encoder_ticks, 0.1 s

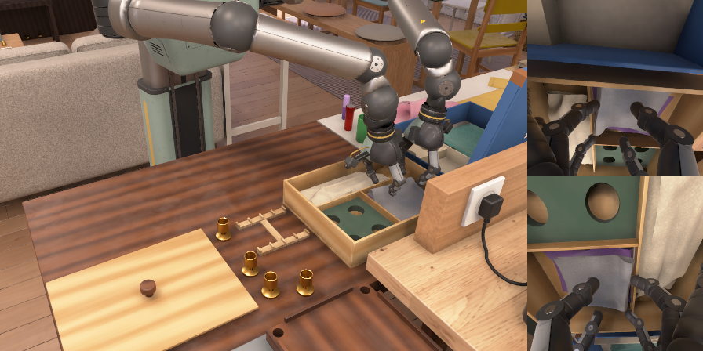R joints 97 -10 -119 50 -55 27 -12, 638 114 864, 4 23 -97, -99 15 -1, 40, tips 0 -30 145, 23 102 129, 0 28 147, -23 103 129. L joints 102 23 -126 65 -59 30 -53, 660 200 865, -2 -16 -99, 99 -16 1, 40, tips 0 30 145, 23 -102 129, 0 -28 147, -23 -98 133. Torso joints 698. Base. Camera 1165 -716 1505, -63 54 -55, 65 76 0
3148,1934,693,2619,1419,2357,1907,40,0,-30,145,23,102,129,0,28,147,-23,103,129,3209,2304,617,2787,1375,2391,1450,40,0,30,145,23,-102,129,0,-28,147,-23,-98,133,698,0,0,2048

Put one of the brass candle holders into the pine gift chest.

3149,1941,698,2629,1419,2355,1909,41,0,-31,145,23,103,129,0,28,146,-23,103,129,3212,2308,618,2795,1373,2387,1453,40,0,30,145,23,-102,130,0,-28,146,-23,-102,129,698,0,0,2048
